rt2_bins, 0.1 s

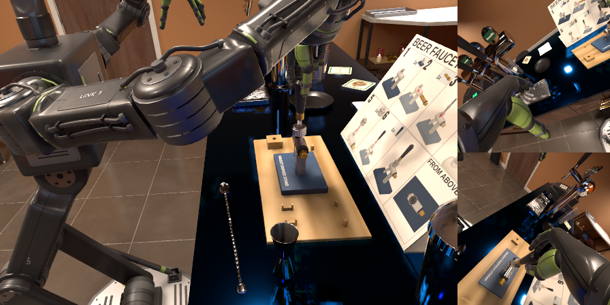R 543 -159 1171, 0 0 -100, 1 100 0, 28, tips 14 25 124, 24 68 125, 6 69 125, -10 40 66, -21 39 60. L 321 261 1250, 0 0 -100, -100 0 0, 96, tips 15 12 123, 21 -106 124, 4 -106 125, -13 -107 122, -28 -104 102. Base. Camera 329 -750 1406, 8 85 -53, 99 -14 -8

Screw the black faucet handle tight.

0 128 128 128 129 128 123 194 129 131 128 128 125 128 128 124 128 128 128 128 128 128 128 128 128 128 128 128 128 0 128 128 128 128 128 128 128 128 128 128 128 128 128 128 128 128 128 128
